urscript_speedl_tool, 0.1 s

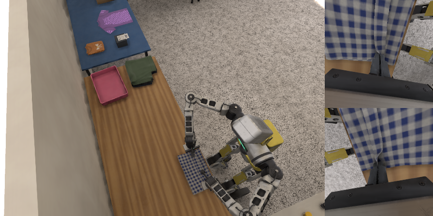R 145 1592 581, 17 98 -5, -93 14 -33, 2. L 239 1592 333, 7 99 12, 95 -10 30, 2. Base. Camera 2393, -5 85 52, 100 5 0

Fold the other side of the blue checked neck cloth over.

speedl(in_tool([0.000, -0.003, -0.026, -0.16, 0.00, 0.03]), a=5) # right
rq_move(248) # right
speedl(in_tool([0.004, 0.012, -0.028, 0.13, -0.02, -0.03]), a=5) # left
rq_move(249) # left
set_base([0.000, 0.000, 0.00])
